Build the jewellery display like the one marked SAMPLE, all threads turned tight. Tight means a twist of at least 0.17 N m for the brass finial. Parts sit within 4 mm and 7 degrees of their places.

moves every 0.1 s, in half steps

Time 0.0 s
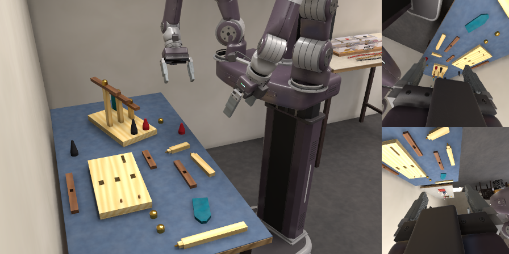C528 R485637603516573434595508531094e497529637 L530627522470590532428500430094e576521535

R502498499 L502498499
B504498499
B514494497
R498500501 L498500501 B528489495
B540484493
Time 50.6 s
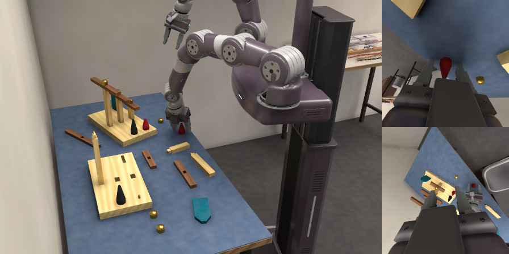C528 R475620663471594517592532478048e535517629 L486704630514593535407500537056e505594580

L504512505
hold
L502500499501500502500
hold
L502498499
hold
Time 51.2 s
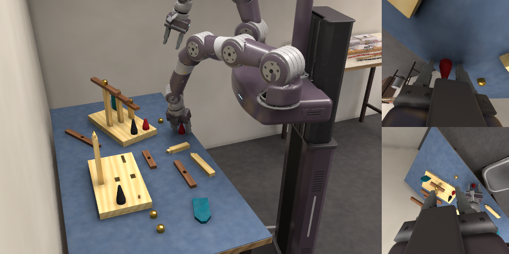C528 R475620663471594517592532478048e535517629 L486705630513593535407499537056e506596581

hold
hold
L501498497500500500460
L501498497500500500460
L502498499500500500460
L502498499500500500490
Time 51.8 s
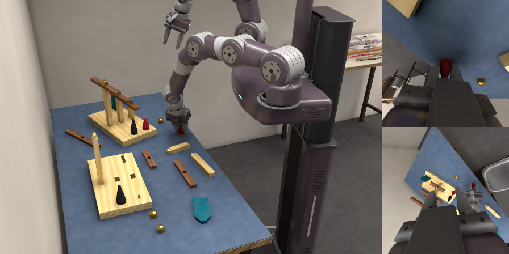C528 R475620663471594517592532478048e535517629 L486705630514593535407500537029e506596581

L502494499500500500490
L504486498500500500490
L500474496502498499500
L493462490502494499500
L484456481504490498500
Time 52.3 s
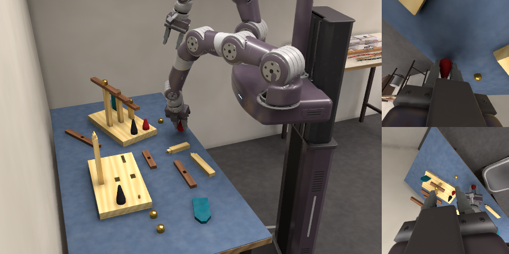C528 R475620663471594517592532478048e535517629 L485700629513592537406500534029e505591580

L473454471505482496500
L461460459507474492500
L453470447509470491500
L448478441510466493500
L447480439510464493500
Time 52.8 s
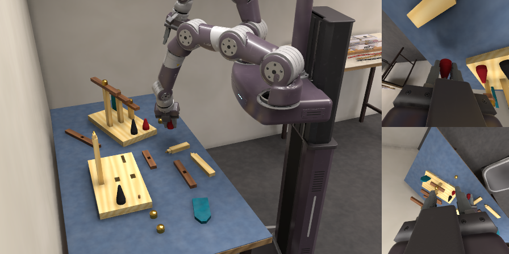C528 R475620663471594517592532478048e535517629 L472691617508588547400504509029e498582570

L449478438513464494500
L452478436513464494500
L451480433511464495500
L450480431510464498500
L450480426508464498500
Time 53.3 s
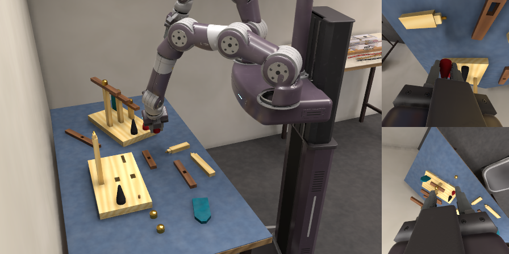C528 R475620663471594517592532478048e535517629 L458686599494582556403509477029e492578555

L451482419507462501500
L453484414505462502500
L457486412504462503500
L459486409503462501500
L464488404501462502500
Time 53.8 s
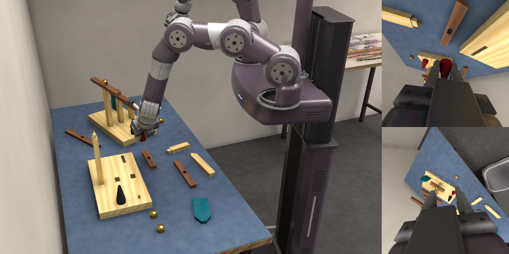C528 R475620663471594517592532478048e535517629 L445682576474580555417510445029e489574540

Re500500500 L470490399498462501500e493482448
L478494396496462500500
L484498390493462499500
L492500389490462498500
L505504387487464495500
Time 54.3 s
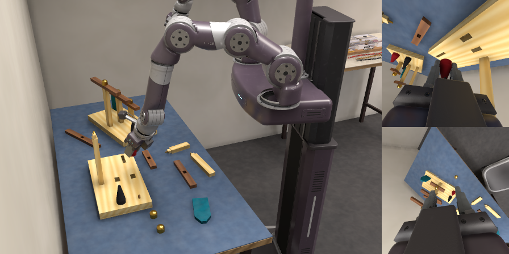C528 R475620663471594517592532478048e535517629 L440682548458582539441508420029e489570526

L513506388487464491500
L522506388486464489500
L532508390486466489500
L540512397487468486500
L543516407489470485500
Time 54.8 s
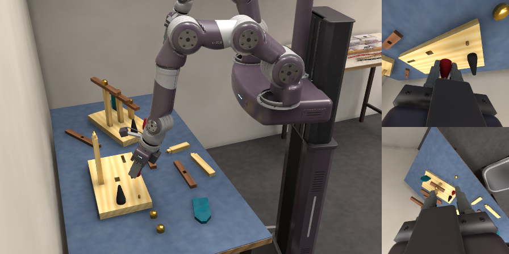C528 R475620663471594517592532478048e535517629 L447684519459590516469503405029e492567513

L538522425491474486500
L530528446493482490500
L520532468495488494500
L513530485
L506520495
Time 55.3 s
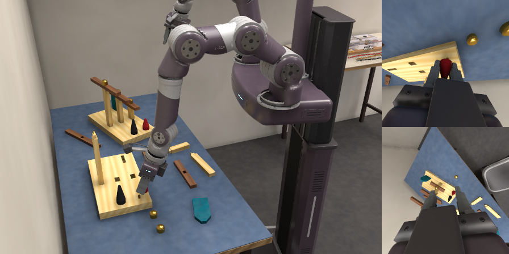C528 R475620663471594517592532478048e535517629 L453692508463593508481500402029e493572508

L502510499
L502504499
L502502499
hold
hold
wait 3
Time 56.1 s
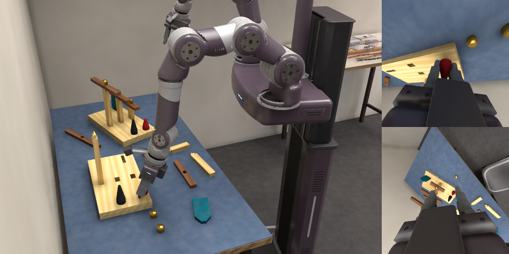C528 R475620663471594517592532478048e535517629 L453693508463593507481500402029e493574508

L496500500
L489500501
L484502499
L484504499498500501500
L491504500
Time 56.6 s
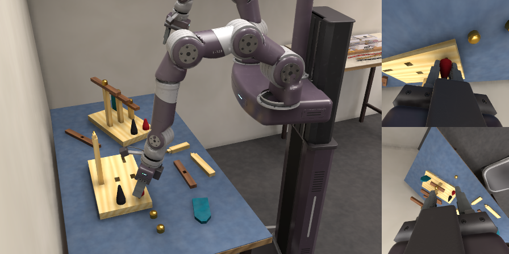C528 R475620663471594517592532478048e535517629 L450695508463593507481500402029e491575508

L496502500
hold
hold
hold
L502498499
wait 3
L502500499
L502502499
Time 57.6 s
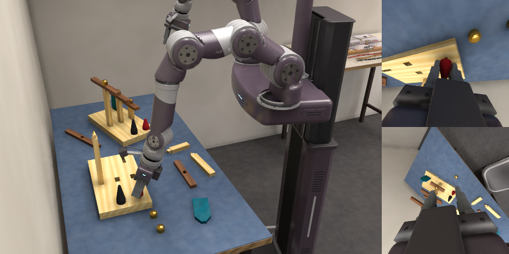C528 R475620663471594517592532478048e535517629 L449695508463593507481500402029e491576508

L502504499502500499500
L503506501
L504508500
L502508499
L502508499
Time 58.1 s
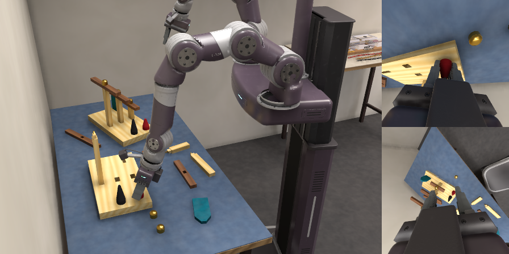C528 R475620663471594517592532478048e535517629 L449697508463593508481500402029e491578508

L502508499
L502508499
L502506499
L503506501
hold
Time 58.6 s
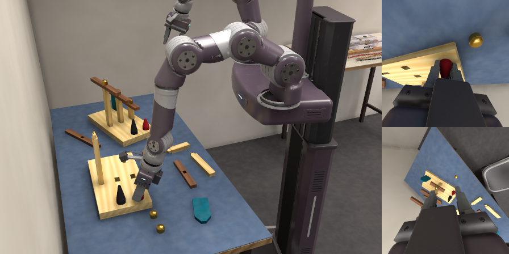C528 R475620663471594517592533478048e535517629 L449699508463593507481500402029e490579508

L502500499
hold
hold
hold
hold
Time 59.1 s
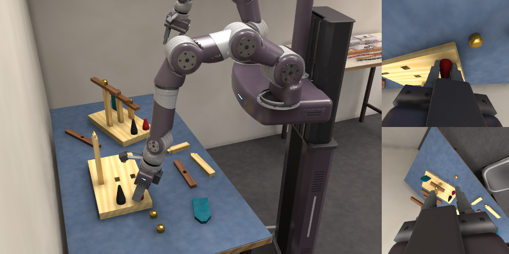C528 R475620663471594517592532478048e535517629 L449699508463593507481500402029e490579508

hold
L503500501500500500540
L503500501500500500540
L502498499500500500539
hold
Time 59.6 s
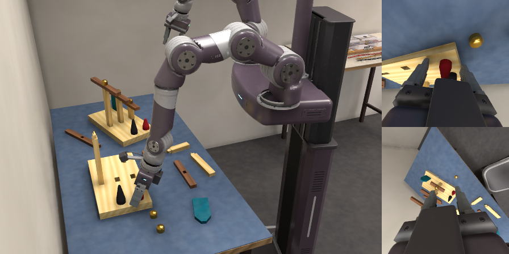C528 R475620663471594517592532478048e535517629 L449699508463593507481500402079e490579508

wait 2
L503496501
L504490500
L508478498
L516464497500504500500
L523450492499510503500
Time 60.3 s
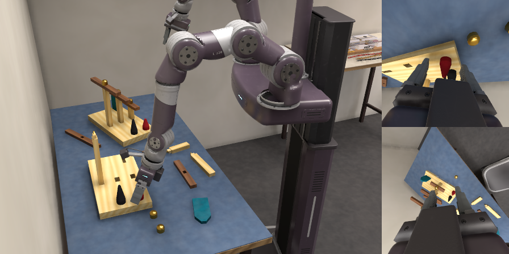C528 R475620663471594517592532478048e535517629 L451695508463593508480500402079e492575507

L527444487500520504500
L530450484501530506500
L534464482501542506500
L538480482502552508500
L546494485504556509500
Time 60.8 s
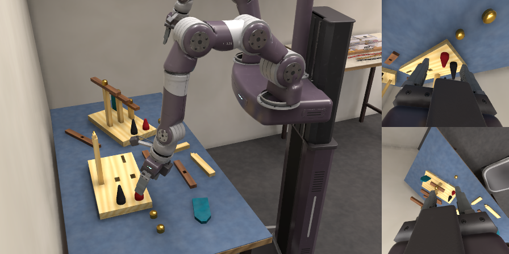C528 R475620663471594517592532478048e535517629 L459684503462591519451498413079e497565498

L555504490509556509500
L566506495510558507500
L574504498511558506500
L582504501514556507500
L591504501516556506500
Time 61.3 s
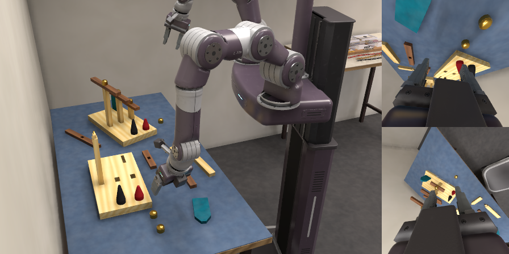C528 R475620663471594517592532478048e535517629 L476685502472585544414499449079e503568483

L598500502516554506500
L597500503515550504500
L586502504514544502500
L567506502511534499500
L543510502508520498500
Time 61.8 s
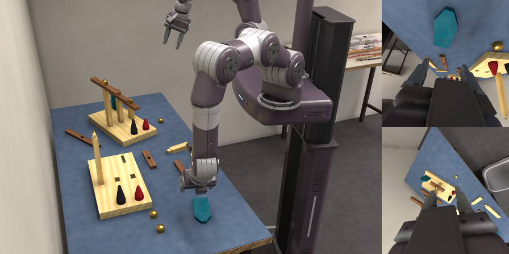C528 R475620663471594517592532478048e535517629 L498686502492578562401499488079e510573472

L523512502504510498500
L509508500
L504506500
hold
hold
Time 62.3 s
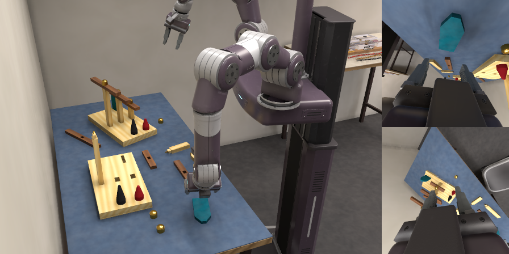C528 R475620663471594517592532478048e535517629 L501688502495577564400500492079e510576470

L500498500
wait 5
L502498504
hold
hold
hold
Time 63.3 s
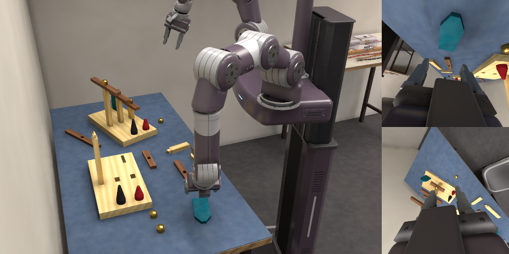C528 R475620663471594517592532478048e535517629 L501688502495577564400500492079e510576471

L503512501
L503526501501500502500
L502544499
L502556499
L503556501500502500500
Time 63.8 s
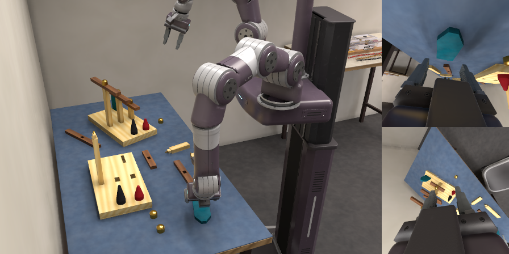C528 R475620663471594517592532478048e535517629 L501699502495576565400500493079e509585469

L503548501
L503530501500500500500
L503514501
hold
hold
L500500500
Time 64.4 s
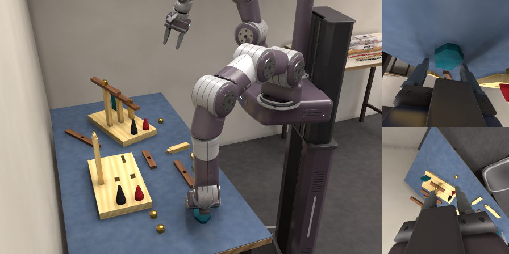C528 R475620663471594517592533478048e535517629 L501705502496576565400500493079e509592469

hold
hold
hold
L503498501500500500460
L503498501500500500460
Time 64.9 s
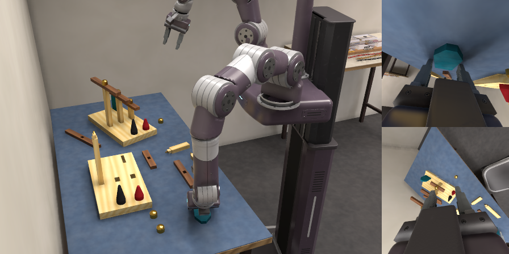C528 R475620663471594517592532478048e535517629 L501705502496576565400500493051e509593469

L503498501500500500460
L503498501500500500490
L503494501500500500490
L500486500500500500490
L502474499498502501500
L505462502496506500500
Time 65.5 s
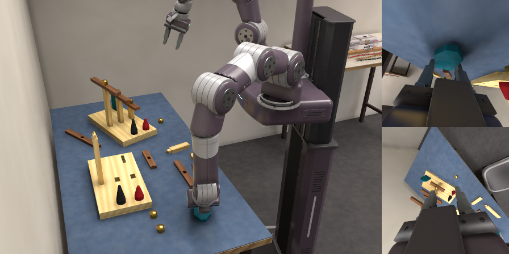C528 R475620663471594517592532478048e535517629 L501702502496576564400500494051e509590469

L509456500492516497500
L512456497488526493500
L514462491482534491500
L512472488476542491500
L503476483471546494500
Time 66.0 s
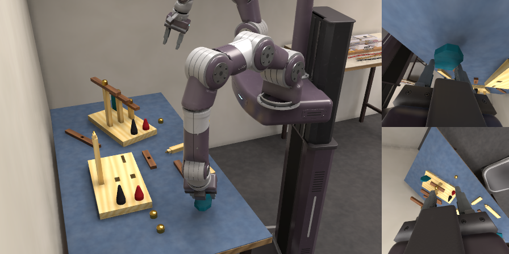C528 R475620663471594517592532478048e535517629 L504692500514584552402506517051e504576477

L490476478467548496500
L471474476466546503500
L451474481465542510500
L430470493469538519500
L412468506473534526500
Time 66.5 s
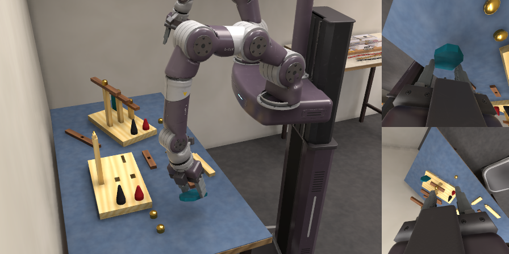C528 R475620663471594517592532478048e535517629 L494686496523596516415512551051e497564494

L401464515478530533500
L396462527484526536500
L395460536488526536500
L399458543491524537500
L402456550491522537500
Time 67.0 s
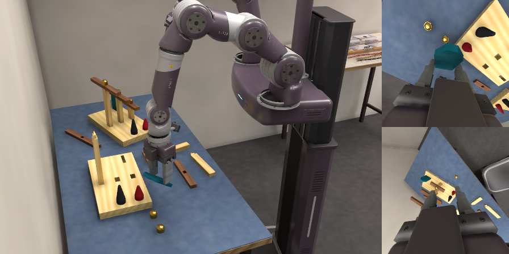C528 R475620663471594517592532478048e535517629 L467676504494600499429497570051e497555510

L405456556493522537500
L408460563496522537500
L411468570497522537500
L415472578497522537500
L421474586496522537500
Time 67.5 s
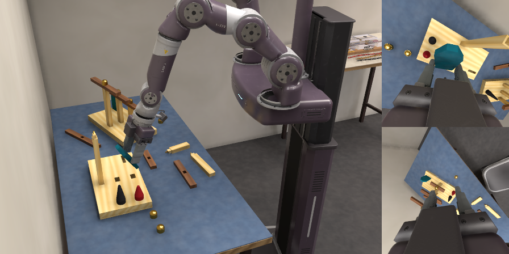C528 R475620663471594517592532478048e535517629 L443666521462592499448480583051e497552522

L426474592493522537500
L435474592490520536500
L446484592485518534500
L456500589479514530500
L471522584474508525500
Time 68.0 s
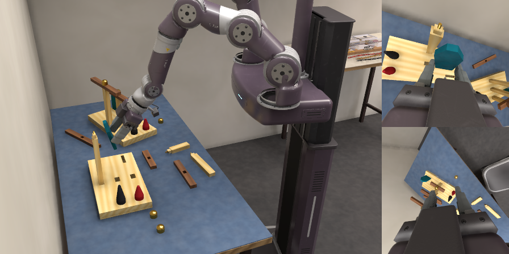C528 R475620663471594517592533478048e535517629 L426662546436577498470478593051e495557540

L489544580472502520500
L506560570472496515500
L520572561474494510500
L525572548479492508500
L525570530485492505500
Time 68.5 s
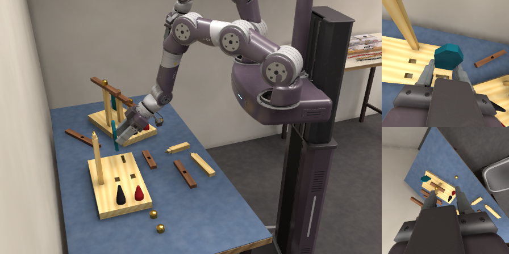C528 R475620663471594517592532478048e535517629 L427677564427565479470496595051e495577562

L519558517492496502500
L512542507496498500500
L505526502
L504514498
L501506497
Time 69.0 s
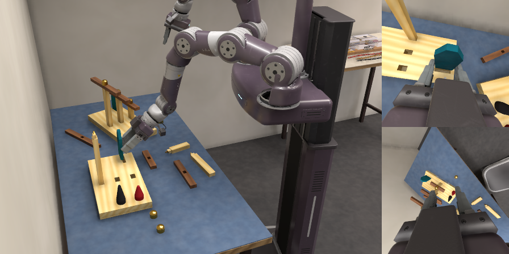C528 R475620663471594517592532478048e535517629 L429688567427564475467501595051e496588567

L503502496
hold
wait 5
L503498496
hold
hold
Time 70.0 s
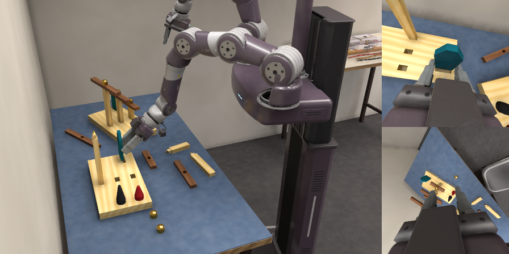C528 R475620663471594517592532478048e535517629 L430688567427564475467500595051e496588566

hold
L504500498
L506502499502500499500
L509502500
L509502500
L509504500
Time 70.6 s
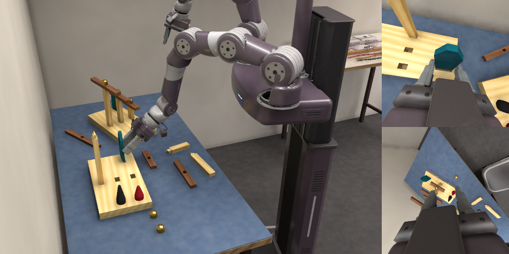C528 R475620663471594517592532478048e535517629 L431689567428564475467500595051e496589567

hold
hold
hold
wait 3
L502500499
L502502499
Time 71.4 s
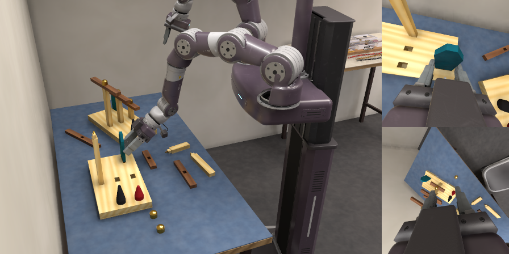C528 R475620663471594517592532478048e535517629 L431690567428565475467500595051e496589567

L502504499
L502506499
L502506499
L502508499
L502510499
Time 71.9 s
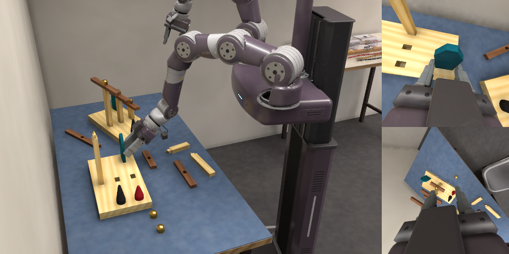C528 R475620663471594517592532478048e535517629 L431692567428564475467500595051e496591567

L504508498
L504506498
L502508499
L502510499
L504508498
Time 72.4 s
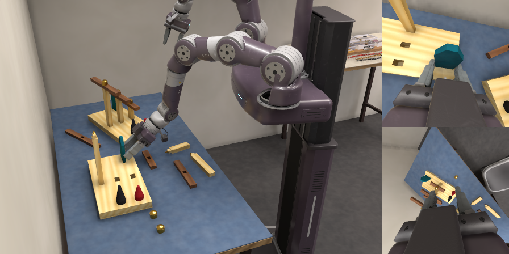C528 R475620663471594517592532478048e535517629 L431695567428564475467500594051e496594567

L504508498
L502508499
L502508499
L504508498501500497500
L502498499500500500500
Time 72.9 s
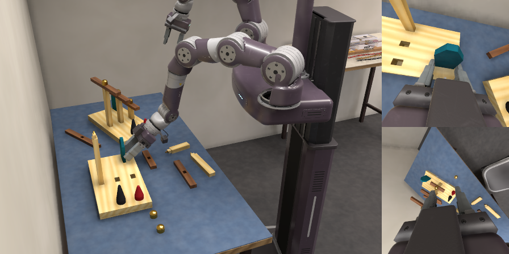C528 R475620663471594517592532478048e535517629 L431696567427564474467500594051e496596567

L502500499501500497500
hold
hold
L504500498500502500500
hold
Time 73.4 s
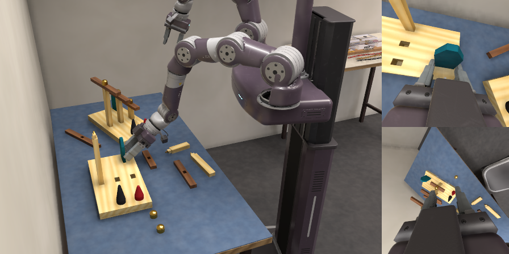C528 R475620663471594517592532478048e535517629 L431696567427564475467500595051e496596567

L504500498500500500519
L504500498501500497500
hold
hold
hold
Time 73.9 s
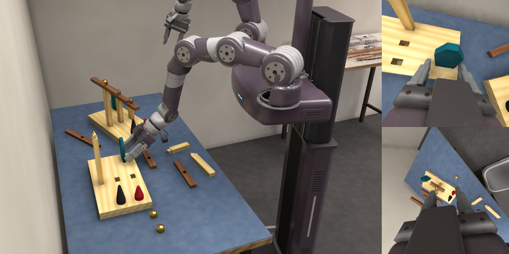C528 R475620663471594517592532478048e535517629 L431696568428565475467500595070e496595567

L506494499
L510488502
L520476504
L528464509
L532448512500502500500
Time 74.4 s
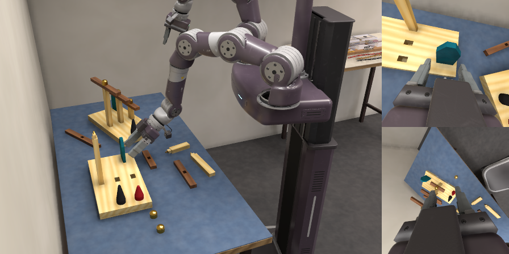C528 R475620663471594517592532478048e535517629 L436691569428565476468500595070e497590569

L532436516501504497500
L529444524501510493500
L528462536503518488500
L533488546507528481500
L542512556508534474500
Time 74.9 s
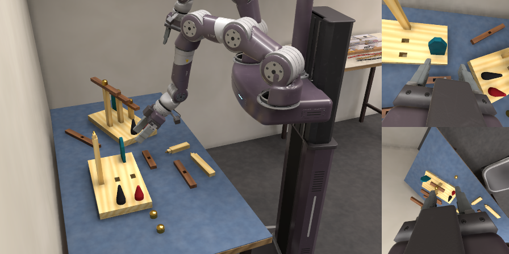C528 R475620663471594517592532478048e535517629 L444681578433573489484499599070e502575570

L554528559507540468500
L567534557504542465500
L578532548503544463500
L584530538500544462500
L588528523496542462500
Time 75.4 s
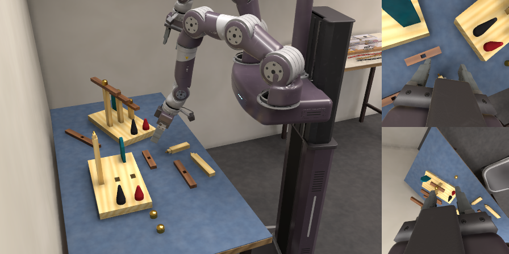C528 R475620663471594517592532478048e535517629 L462690591459591511521498598070e504572570

L592526512493542461500
L594520498490540460500
L594514484487540462500
L590508475483540464500
L589504463480540463500
